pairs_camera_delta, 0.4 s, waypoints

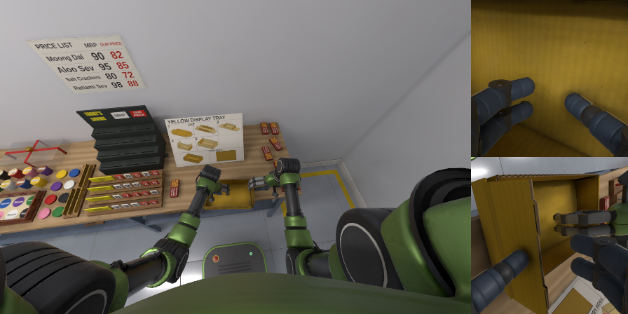R 91 153 866, -76 38 53, -65 -39 -65, 36, tips 0 -27 146, 12 26 147, -12 26 146. L -68 198 956, 46 46 76, -89 24 39, 26, tips 0 22 146, 12 -21 146, -12 -21 146. Base. Camera 945, 0 -53 -85

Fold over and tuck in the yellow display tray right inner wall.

R: position x=-59 y=+9 z=+15 rotation rx=+0.3 ry=+4.3 rz=-1.9 grip=-1 thumb thumb_x=+0 thumb_y=+2 thumb_z=-1 index index_x=+0 index_y=+0 index_z=+0 middle middle_x=+0 middle_y=+0 middle_z=+0 | L: position x=-2 y=+7 z=+7 rotation rx=-0.3 ry=+0.2 rz=-0.1 grip=+26 thumb thumb_x=+0 thumb_y=+26 thumb_z=+3 index index_x=+0 index_y=+1 index_z=+0 middle middle_x=+0 middle_y=+0 middle_z=+0 | base forward=+0 left=+0 turn_left=+0.0
